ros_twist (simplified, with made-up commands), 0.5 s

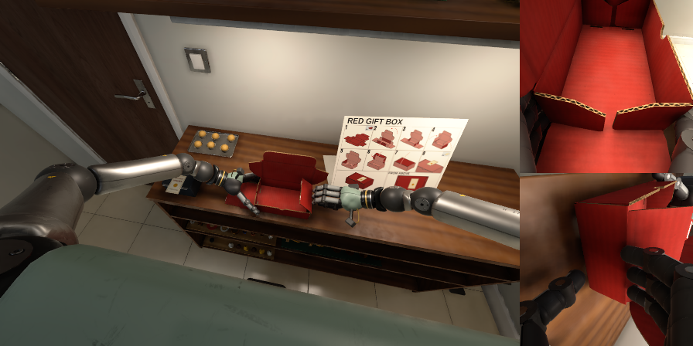R 489 -139 60, 12 81 -57, -1 58 82, 40, tips 0 -30 145, 23 22 145, 0 28 146, -23 28 146. L 491 85 32, 2 -90 -43, -100 -2 -1, 126, tips 0 79 144, 23 -66 148, 0 -64 147, -23 -64 147. Base. Head 11 55. Camera 125 13 707, 56 11 -82, 19 -98 0

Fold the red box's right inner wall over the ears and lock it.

right_twist: {linear: {x: 0.000, y: 0.058, z: 0.002}, angular: {x: -0.67, y: 0.08, z: 0.09}}
right_gripper: {position: 0.040}
right_thumb: {thumb_x: 0.000, thumb_y: 0.000, thumb_z: 0.000}
right_index: {index_x: 0.000, index_y: 0.006, index_z: 0.001}
right_middle: {middle_x: 0.000, middle_y: 0.000, middle_z: 0.000}
right_ring: {ring_x: 0.000, ring_y: 0.000, ring_z: 0.000}
left_twist: {linear: {x: 0.000, y: 0.001, z: 0.000}, angular: {x: 0.00, y: 0.00, z: 0.00}}
left_gripper: {position: 0.110}
left_thumb: {thumb_x: 0.000, thumb_y: -0.005, thumb_z: 0.001}
left_index: {index_x: 0.000, index_y: 0.002, index_z: 0.002}
left_middle: {middle_x: 0.000, middle_y: 0.000, middle_z: 0.000}
left_ring: {ring_x: 0.000, ring_y: -0.003, ring_z: 0.000}
cmd_vel: {linear: {x: 0.000, y: 0.000}, angular: {z: 0.000}}
head: {pan: 0.00, tilt: 0.00}
